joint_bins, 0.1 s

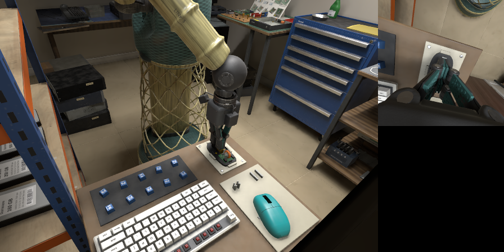R joints 121 12 37 97 -55 -47 -140, 753 -24 43, 0 0 -100, -28 96 0, 0. Torso joints 656. Camera 1224 -267 511, -75 23 -62, 26 96 4

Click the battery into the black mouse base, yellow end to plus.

127 128 128 127 128 129 128 1 128
